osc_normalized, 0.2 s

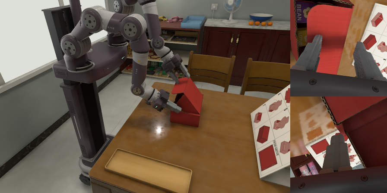R 530 -115 888, 84 18 -51, -2 95 30, 0. L 515 29 990, 62 2 -79, 79 2 62, 56. Base. Camera 660 -858 1432, -32 79 -53, 93 36 -3

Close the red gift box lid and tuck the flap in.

[0.003, 0.008, -0.062, 0.000, 0.000, 0.000, 0.99, -0.005, -0.004, -0.018, -0.002, 0.015, 0.001, -0.20, 0.000, 0.000, 0.000]
